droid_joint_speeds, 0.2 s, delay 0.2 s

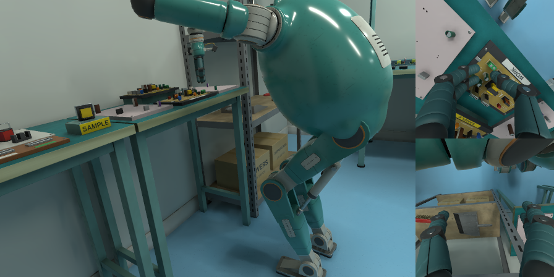R joints 53 110 40 135 -30 113 166, 220 -283 1036, 1 -1 -100, 0 100 -1, 126, tips 0 -75 146, 12 74 147, -12 74 147. L joints 132 74 -84 128 -73 84 -145, 400 144 875, 0 0 -100, -68 74 0, 18, tips 0 18 146, 12 -17 146, -12 -17 147. Torso joints 331. Base. Camera -321 1001 949, 62 -73 -29, -78 -61 -12

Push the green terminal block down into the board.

[0.00, 0.00, 0.00, 0.00, 0.00, 0.00, 0.00, 0.00, 0.000, 0.000, 0.000, 0.000, 0.000, 0.000, 0.000, 0.000, 0.000, -0.04, -0.02, 0.07, 0.02, 0.00, 0.03, -0.37, 0.85, 0.000, 0.000, 0.000, 0.000, 0.000, 0.000, 0.000, 0.000, 0.000, 0.000, 0.000, 0.000, 0.00]
